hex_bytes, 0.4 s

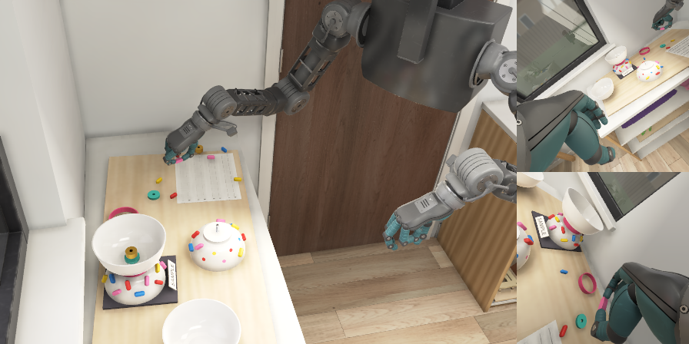R -193 1009 1279, -27 95 19, -75 -9 -65, 11, tips 18 28 107, 18 64 108, 6 44 68, -10 41 60. L 359 870 852, 0 100 0, 98 0 20, 40, tips 15 -19 125, 23 -74 125, 6 -74 125, -10 -40 66. Base. Camera 1183, 3 63 78, 100 -4 0

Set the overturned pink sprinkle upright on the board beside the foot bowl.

A558D49E4671453526E9880080080080080080080080080080080080080080080080080080095D800800800800800800800800800800800800800800800
